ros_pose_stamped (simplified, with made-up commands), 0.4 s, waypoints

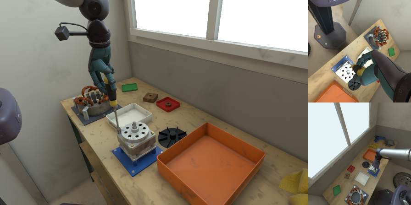R 415 -157 1117, 15 -44 -89, -17 87 -46, 32, tips 16 23 124, 24 68 125, 6 72 125, -10 41 58, -21 40 52. Base. Camera 221 -652 1360, 51 69 -51, 78 -62 -5
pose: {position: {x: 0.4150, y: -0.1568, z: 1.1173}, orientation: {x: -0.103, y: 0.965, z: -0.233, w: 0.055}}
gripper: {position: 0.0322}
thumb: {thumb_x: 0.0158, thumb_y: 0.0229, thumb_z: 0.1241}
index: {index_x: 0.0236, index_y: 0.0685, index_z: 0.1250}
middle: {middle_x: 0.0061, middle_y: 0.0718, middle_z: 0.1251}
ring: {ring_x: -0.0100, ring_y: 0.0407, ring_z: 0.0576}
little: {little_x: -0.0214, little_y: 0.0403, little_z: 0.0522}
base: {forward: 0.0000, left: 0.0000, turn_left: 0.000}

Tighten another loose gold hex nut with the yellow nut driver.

pose: {position: {x: 0.4185, y: -0.1581, z: 1.1170}, orientation: {x: 0.425, y: 0.872, z: -0.231, w: -0.078}}
gripper: {position: 0.0175}
thumb: {thumb_x: 0.0160, thumb_y: 0.0390, thumb_z: 0.1201}
index: {index_x: 0.0226, index_y: 0.0620, index_z: 0.1232}
middle: {middle_x: 0.0061, middle_y: 0.0608, middle_z: 0.1221}
ring: {ring_x: -0.0098, ring_y: 0.0423, ring_z: 0.0560}
little: {little_x: -0.0216, little_y: 0.0420, little_z: 0.0506}
